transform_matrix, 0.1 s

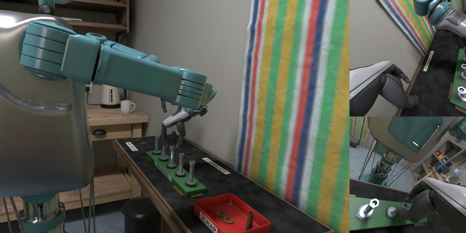R 431 10 117, 0 0 -100, -84 54 0, 12, tips 15 27 124, 15 66 125, 6 44 74. L 523 219 204, 0 0 -100, -86 51 0, 25, tips 15 -19 124, 15 -74 126, 6 -44 74. Base. Camera 37 -815 422, 43 88 -21, 90 -43 4
right matrix: -0.540 -0.842 0.002 0.431 -0.842 0.540 0.003 0.010 -0.004 0.000 -1.000 0.117; gripper: 0.012; thumb: 0.015 0.027 0.124; index: 0.015 0.066 0.125; middle: 0.006 0.044 0.074
left matrix: -0.508 -0.861 -0.002 0.523 -0.861 0.508 0.002 0.219 -0.001 0.003 -1.000 0.204; gripper: 0.025; thumb: 0.015 -0.019 0.124; index: 0.015 -0.074 0.126; middle: 0.006 -0.044 0.074
base: 0.000 0.000 0.000

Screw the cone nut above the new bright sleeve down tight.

right matrix: -0.296 -0.955 0.011 0.431 -0.955 0.295 -0.004 0.010 0.000 -0.012 -1.000 0.118; thumb: 0.015 0.028 0.124; middle: 0.007 0.043 0.073
left matrix: -0.508 -0.861 -0.002 0.523 -0.861 0.508 0.001 0.219 0.000 0.002 -1.000 0.204; gripper: 0.024
